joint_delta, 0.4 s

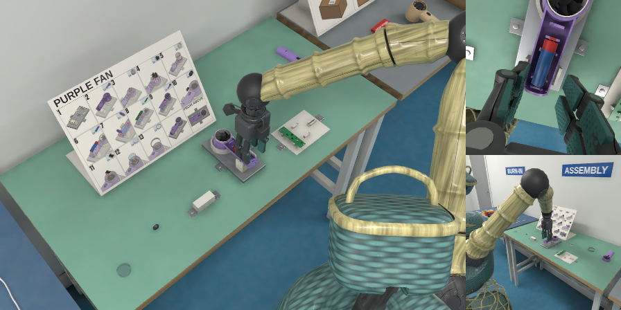R joints 145 27 40 117 -51 -58 42, 627 -94 90, 3 0 -100, 27 -96 0, 45. Torso joints 427. Base. Camera -123 335 1189, 54 -27 -79, -44 -90 0

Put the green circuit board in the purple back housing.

R506572467480475456432522 B500500500
